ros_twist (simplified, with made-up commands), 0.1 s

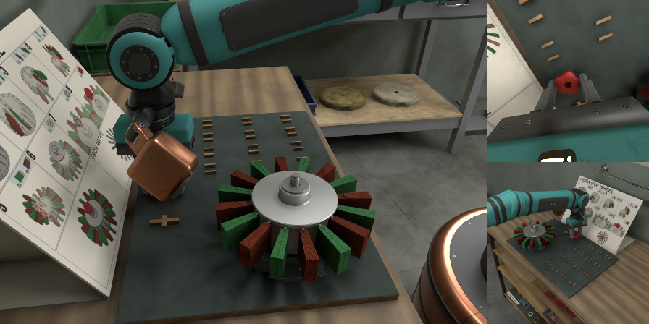R 897 123 33, 0 0 -100, -100 1 0, 44. Camera 755 647 441, 2 -82 -57, -100 -1 -1

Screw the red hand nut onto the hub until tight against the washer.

twist: {linear: {x: 0.000, y: 0.000, z: 0.029}, angular: {x: 0.00, y: 0.00, z: 0.00}}
gripper: {position: 0.034}
